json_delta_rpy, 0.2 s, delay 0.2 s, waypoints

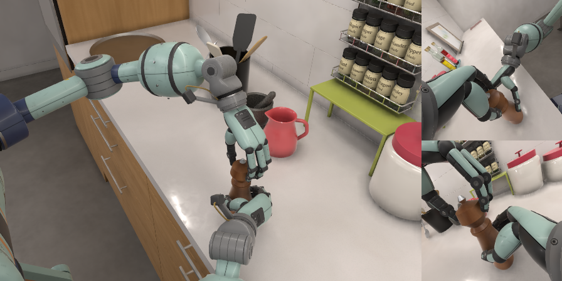R 583 -29 997, 15 85 -50, 99 -17 1, 46, tips 15 15 124, 21 75 125, 4 78 126, -12 74 122. L 582 -29 1086, 0 0 -100, -11 99 0, 41, tips 16 -19 124, 21 -76 126, 4 -75 126, -12 -67 122. Camera 226 -494 1636, 40 67 -63, 86 -51 0

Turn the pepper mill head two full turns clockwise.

{"right": {"position": {"x": -0.3, "y": -0.5, "z": -0.9}, "rotation": {"roll": 0.1, "pitch": 0.0, "yaw": 0.2}, "grip": 0.33, "thumb": {"thumb_x": -0.2, "thumb_y": 36.9, "thumb_z": -11.0}, "index": {"index_x": -0.8, "index_y": -21.1, "index_z": -6.1}, "middle": {"middle_x": 1.1, "middle_y": -11.1, "middle_z": -3.3}, "ring": {"ring_x": 0.8, "ring_y": -6.0, "ring_z": -1.0}}, "left": {"position": {"x": 0.6, "y": 0.3, "z": -0.5}, "rotation": {"roll": 0.0, "pitch": 0.0, "yaw": -9.0}, "grip": 0.27, "thumb": {"thumb_x": 0.0, "thumb_y": -29.9, "thumb_z": -8.0}, "index": {"index_x": -0.6, "index_y": 19.6, "index_z": -4.6}, "middle": {"middle_x": 0.7, "middle_y": 11.6, "middle_z": -3.1}, "ring": {"ring_x": 0.0, "ring_y": 0.1, "ring_z": 0.0}}}
